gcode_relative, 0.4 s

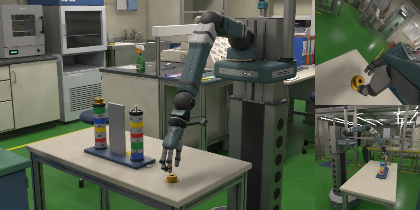R 706 177 56, 0 0 -100, 97 24 0, 42, tips 15 18 124, 21 75 126, 4 75 125. Base. Camera 1730 1159 593, -68 -70 -22, -72 70 -1

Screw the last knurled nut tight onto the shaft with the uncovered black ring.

G91 G1 X-0.6 Y0.1 Z-30.8 A0.0 B0.0 C0.0 S26.9
M100 (thumb) -0.4 3.8 -0.3
M100 (index) 0.0 -6.5 0.0
M100 (middle) 0.0 -5.4 0.0
